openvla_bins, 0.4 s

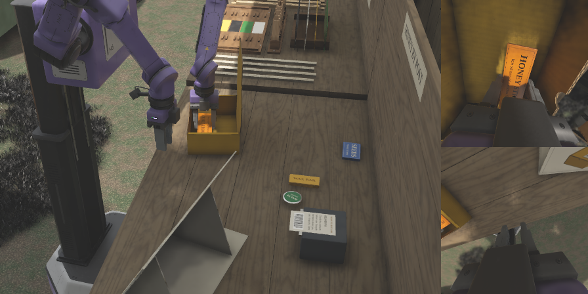R -158 -13 1522, -1 83 56, -33 53 -78, 27. L -54 -80 1871, 0 83 56, -100 0 0, 49. Base. Camera 1011, 0 -83 -56

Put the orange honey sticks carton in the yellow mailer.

128 128 128 128 128 128 72 127 128 128 128 128 128 174 128 128 128
